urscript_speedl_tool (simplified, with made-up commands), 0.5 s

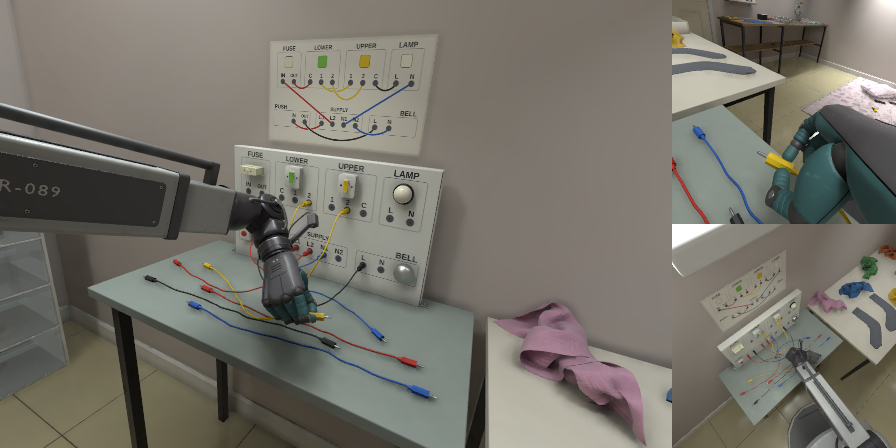R -12 329 476, 53 85 -4, 1 -6 -100, 0, tips 18 36 104, 19 59 104, 7 33 73, -8 29 66, -17 31 58. Base. Camera 1191, 2 29 96, 100 -8 0

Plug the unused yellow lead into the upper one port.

speedl(in_tool([0.074, -0.109, -0.131, -0.09, 0.24, -0.68]), a=5)
rq_move(254)
set_thumb([0.000, 0.006, -0.003])
set_index([0.001, -0.008, -0.004])
set_middle([0.000, -0.001, -0.003])
set_ring([0.000, 0.001, -0.004])
set_little([0.001, 0.000, -0.003])
set_base([0.000, 0.000, 0.000])
